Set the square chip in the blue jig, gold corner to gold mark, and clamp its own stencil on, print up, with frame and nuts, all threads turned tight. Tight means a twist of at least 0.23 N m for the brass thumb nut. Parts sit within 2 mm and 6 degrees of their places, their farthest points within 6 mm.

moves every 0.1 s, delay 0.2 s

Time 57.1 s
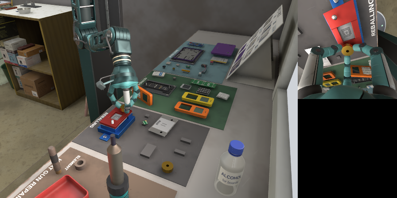C532 R482612422500600500478500597029t500476651i522513651m483510650e438569489

hold
R498500500500512500500
R499500500500533500500t500518491
R499500500500549501500m521488487
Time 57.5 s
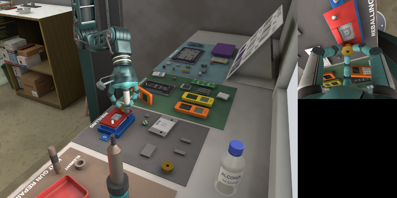C532 R482612421501600500484500599027t500477651i521512650m484509649e438569488

R499500500500555501500
R498500500500556500500
R498500501500556500500
R499499501500544501500
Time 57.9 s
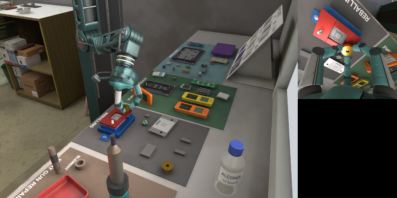C532 R482612421501600500554500584027t500478650i521512650m484509649e445569480

R498499501501524501500
hold
hold
hold
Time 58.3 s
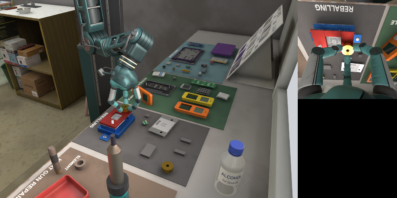C532 R482612420500600499582500557026t500477651i522512650m485508649e450569475

Rt500509496i487493494m510495494
Rt500501500i499500500m501500500
Rt500499500i501500500m499500500
Rt500498500i501500500m499501500
hold
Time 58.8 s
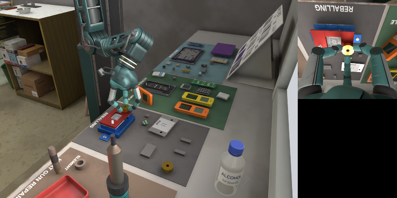C532 R482612420500600499582500557029t500476651i523513651m484509649e450569475

hold
Ri499499500
Rt500501499m504498498
R500501501
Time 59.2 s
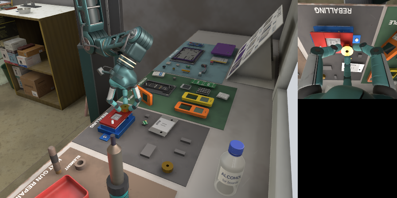C532 R482611421500600500583500556033t500474651i523513651m481511650e450569475

R500497501500499500500m504498498
R500490502498497499500m504497498
R502485497498493499500t500499500i502501500m503498498
R506482489500487500500m499500500
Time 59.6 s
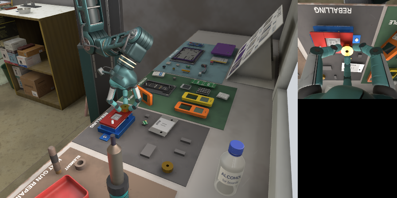C532 R482610421501600499582500557030t500475650i522513651m483510649e450569476

R514484476501484501500t500497501i503502501m492504503
R522490464501484501500t500496502i503502502m491505504
R527495456501485500500i503502501m492505503
R529497453500487500500t500497501m495503502
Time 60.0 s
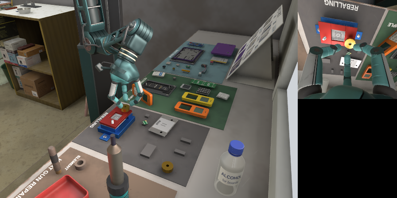C532 R487604412500600500569500573037t500472651i525514652m479512650e456568469

R528499453500489500500i501501500m497502501
R528499454499489500500
R528499454499489499500
R529500454499489499500
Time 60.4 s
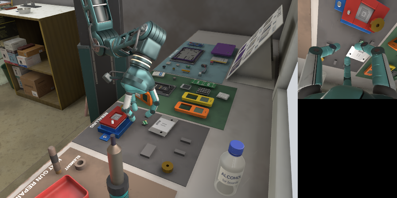C532 R497603395499600501556499583044t500469652i526515652m474515652e467563455

R529503454499489499500
R528507454499488499500
R525516460499487499500
R519529469499486499500
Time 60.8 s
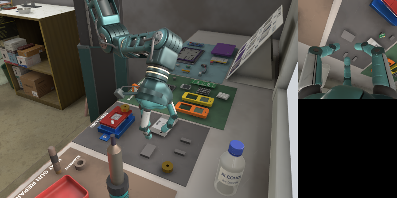C532 R509604375500600501542499591044t500469652i526515652m474515652e477553440

R512533481499487499500
R506527492499491499500
R502517498499495499500
R500508500
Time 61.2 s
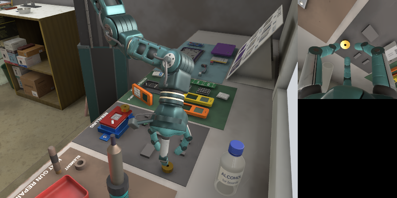C532 R516615363500600501524499597044t500469652i526515652m474515652e481545432

hold
hold
hold
R500504500
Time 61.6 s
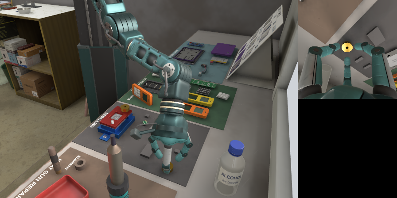C532 R516618363501600500521500598044t500469652i526515652m474515652e481545432

R499508500
R500510500
R500510500
R500508500
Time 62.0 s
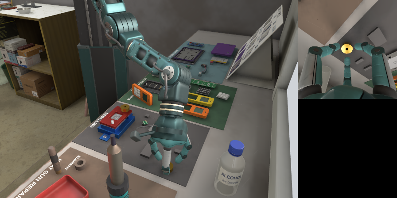C532 R516621363500600500521500598044t500469652i526515652m474515652e481544431

R500506500
R500503500
hold
hold
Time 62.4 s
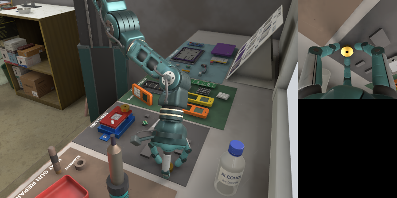C532 R516623363500600500521500598044t500469652i526515652m474515652e482543430

Rt500502500i498499500m502499500
Rt500505500i496498500m504498500
hold
Rt500504500i496498500m504498500
Rt500504500i496498500m504498500
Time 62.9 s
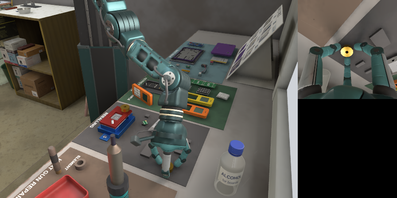C532 R516623363501600500521500598037t500473652i524514652m477514652e482543430

Rt500504500i496498500m504498500
Rt500505500i496498500m504498500
Rt500501500i499500500m501500500
Rt500504498i495497497m505497497
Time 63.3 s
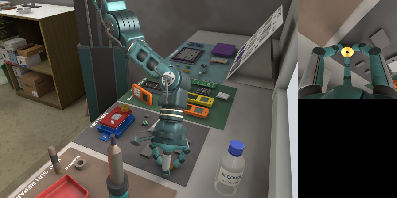C532 R516623363501600500521500598030t500477653i521512653m480512653e482543430

Rt500507496i490494495m510494495
Rt500510496i488493494m513493494
hold
hold
R500494500
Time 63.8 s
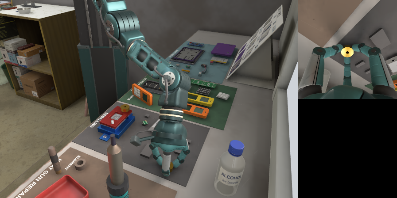C532 R516624363501600500521500598028t500478652i520511652m481511652e482543430

R499487500
R496477502500498501500
R492469507500496501500
R482469517500494500500
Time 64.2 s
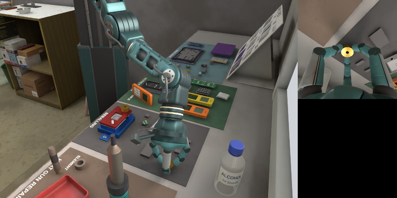C532 R516620363500600500521500598028t500478652i520511652m481511652e480546432

R472475526500493500500
R465484532500493500500
R462493534501494500500
R460499535501495500500
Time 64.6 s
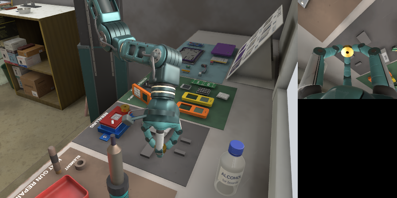C532 R507608371500600499512501599028t500478652i520511652m481511652e470558445

R460501535501495500500
R460501535501495501500
R461500535500494501500
R462500534500494500500
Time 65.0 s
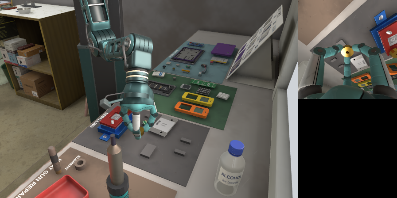C532 R491607386501600500504500600028t500478652i520511652m481511652e457567461

R464500532500495500500
R473501524
R484503515501498501500
R493503506
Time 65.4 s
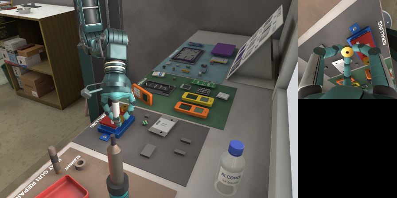C532 R475607401500600499496501600028t500478652i520511652m481511652e447569477

hold
hold
hold
R500501500
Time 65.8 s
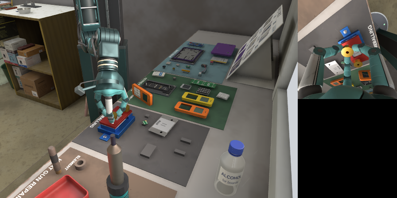C532 R473608403500600500495500600028t500478652i520511652m481511652e446569478

R500503500
R500504500
R500504500
R500504500
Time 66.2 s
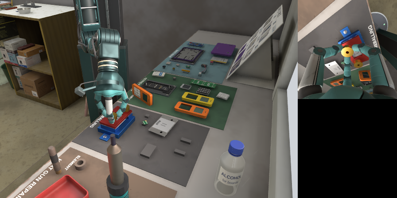C532 R473609403500600500495500600028t500478652i520511652m481511652e446569478

R500505500
R499505500
R499504500t500507497i492495496m508495496
Rt500502499i497498499m503498499
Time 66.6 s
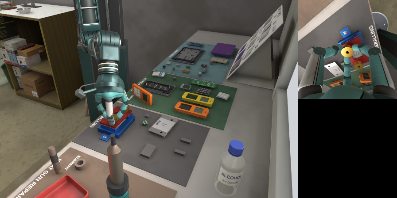C532 R472611403500600500495500600028t500478652i520511652m481511652e446569479

Rt500499500i501500500m499500500
Rt500499500i501501500m499501500
Rt500498500i502501500m498501500
Rt500497500i502501500m498501500
Rt500494500i505503500m495503500
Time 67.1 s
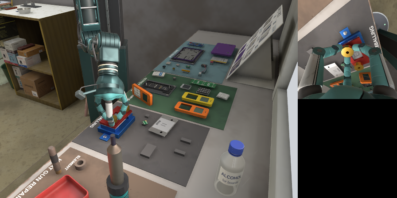C532 R472611403500600500495500600031t500476652i521512652m480512652e446569479

Rm495503500
Rt500496500
hold
hold
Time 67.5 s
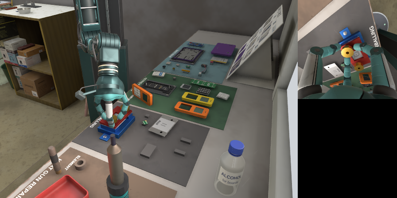C532 R472612403500600500495500600042t500470652i525515652m475514652e446569479

hold
R501499486
R503499476
R507499490
R511500513
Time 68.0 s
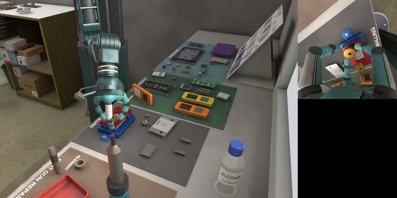C532 R473611397500600500495500600044t500469652i526515652m474515652e448569475

R513500527
R513500530i496498500
R499500519
R481500505500500499500
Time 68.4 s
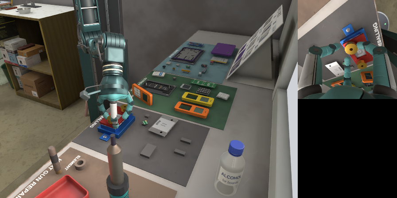C532 R477611406500600500495500600046t500469652i529517652m474515652e446569479

R470501497
R467502496
R484501491t500506499
R505499482
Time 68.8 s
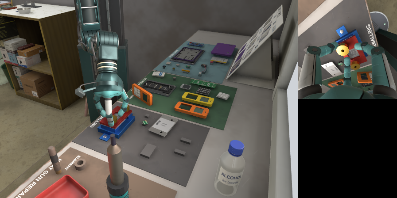C532 R468612406501600500495500600046t500467653i527515653m474515652e444569484

R517499476t500501500
R520499474t500499500
R517501491
R514501514m502499500
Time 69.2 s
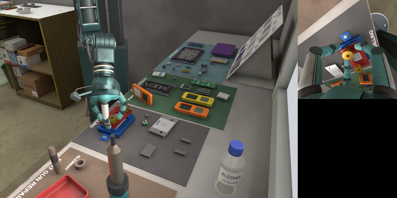C532 R472611398500600500495500600046t500470652i527515653m471516652e447569475

R512499528
R512499531
R499500519i494496498
R482501505
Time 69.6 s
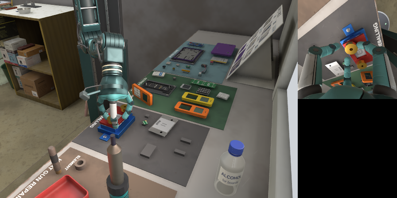C532 R477611406500600500495500600047t500469652i529517653m473515652e446569479

R471501496i499500500
R467502496t500504499
R483501491t500507499
R504499482
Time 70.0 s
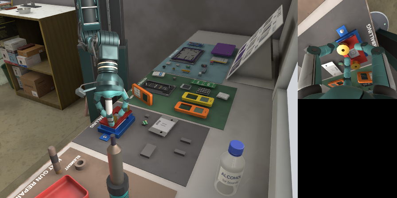C532 R468612406500600500495500600046t500467653i526515652m473515652e444569484

R517499476t500501500
R520500475t500499500
R517500491m505497499
R514500513
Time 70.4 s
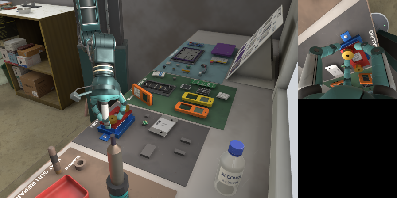C532 R472611398500600500495500600046t500470652i527515653m471517653e447569475

R512500528m501500500
R512500531
R499500519i494496498
R482500505
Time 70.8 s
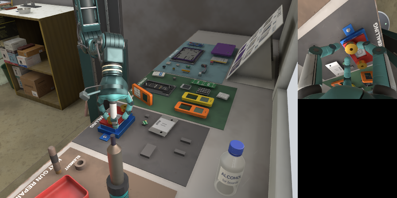C532 R477611406500600500495500600046t500469652i529517653m473515653e446569479

R471501497i499500500
R467502496
R483501491t500506499
R503499482
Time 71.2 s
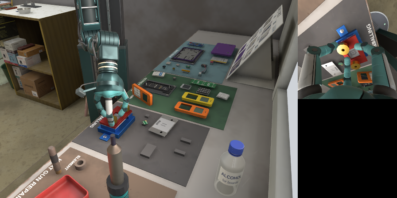C532 R468612406501600500495500600046t500467653i526515652m473515653e444569484

R517499476t500501500
R521499474
R518500491t500499500m506497498
R513501513m502499499
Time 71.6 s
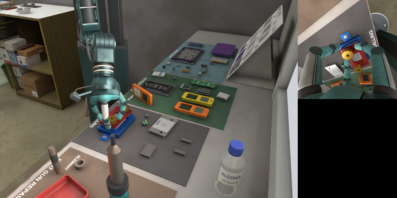C532 R472611398500600500495500600046t500470652i526515653m471517653e447569475

R512500528
R512500531
R499500520i494496498
R482501505i497499499
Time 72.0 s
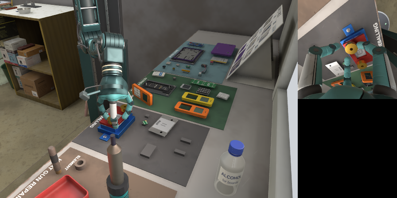C532 R477611406500600500495500600047t500469652i529517653m473515652e446569479

R471501496
R466501497t500505499i501500500
R476501501t500506499
R490499502
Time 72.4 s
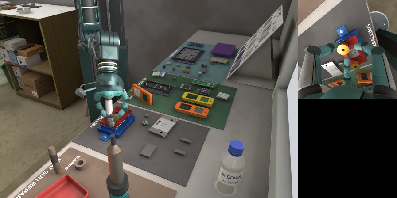C532 R468612406500600500495500600046t500467653i526515652m473515652e444569484

R500499501t500501500
Rt500499500
hold
hold
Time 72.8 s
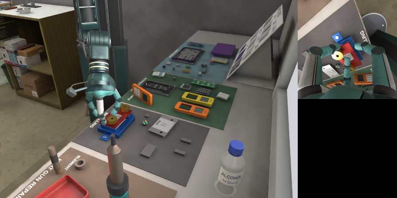C532 R466611407500600500495500600045t500470652i527516652m473515652e444569485

hold
R499500500
R500500500
hold
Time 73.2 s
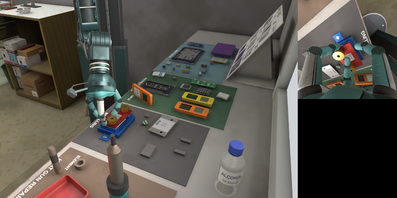C532 R465611406501600500495500600045t500469652i527516652m473515652e444569485

hold
hold
R506500490
R513500480
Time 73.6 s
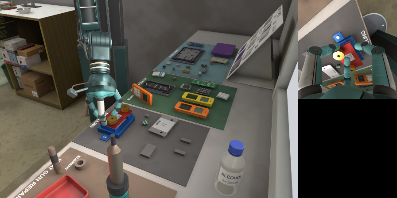C532 R466611406500600500495500600045t500469652i527516652m473515652e444569485

R518500474
R518499474
R516500493m505497499
R514501515
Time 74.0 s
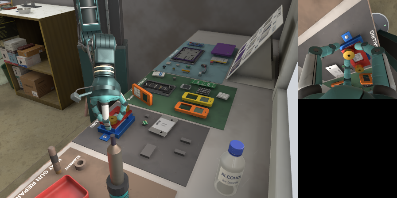C532 R472611397500600500495500600047t500469652i527516652m471517653e448569474

R512500528m501500500
R512500530
R499500519i493496499
R482501505i497498500
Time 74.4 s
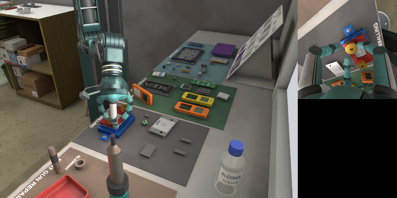C532 R477611405500600500495500600047t500469652i529517653m473515652e446569479

R471501497
R468501496
R483501490t500506499i501500500
R504499482t500503500
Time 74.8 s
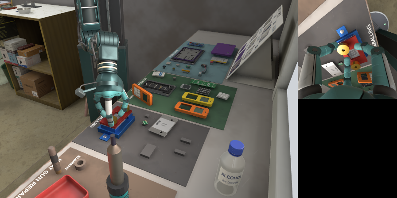C532 R468612406501600500495500600046t500467653i526515653m473515652e444569484

R517499476t500501500
R520500474
R517500491t500499500m506497499
R514500513m503498499
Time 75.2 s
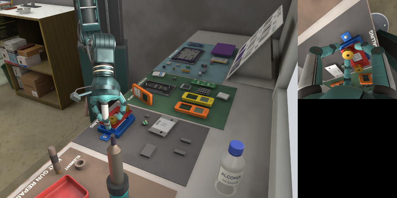C532 R472611398500600500495500600046t500470653i527516652m471517653e447569475

R512500528m501500500
R512500532i496498499
R500500523i493496499
R483500507
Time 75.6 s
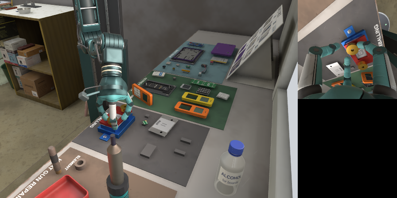C532 R477611405501600500495500600047t500469653i529517653m474515652e446569479

R472501497i499500500
R466502494t500503499
R478501489t500505499
R500499482t500504499
